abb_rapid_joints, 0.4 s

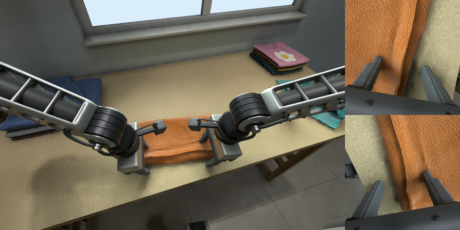R joints 93 52 -122 132 -116 55 -4, 321 -143 23, 12 21 -97, 99 1 12, 66. L joints 102 22 -129 125 -114 45 20, 324 41 22, 12 -21 -97, -99 0 -12, 66. Torso joints 390. Base. Head -8 50. Camera 116 -11 459, 64 -9 -77, -14 -99 0
T_ROB_R: MoveAbsJ [93.2,51.7,-122.2,132.0,-116.0,54.5,-4.2], vmax, fine, tool0;
T_ROB_R: g_MoveTo 66.4;
T_ROB_L: MoveAbsJ [102.4,21.8,-129.2,124.5,-113.8,45.3,19.8], vmax, fine, tool0;
T_ROB_L: g_MoveTo 65.6;
Set_torso [390.4];
Set_base [0.0,0.0,0.0];
Set_head [-8.0,50.0];

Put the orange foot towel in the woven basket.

T_ROB_R: MoveAbsJ [92.1,51.4,-122.6,131.2,-117.3,53.7,-4.1], vmax, fine, tool0;
T_ROB_L: MoveAbsJ [99.0,23.3,-127.2,123.9,-115.3,47.6,18.5], vmax, fine, tool0;
Set_torso [391.4];
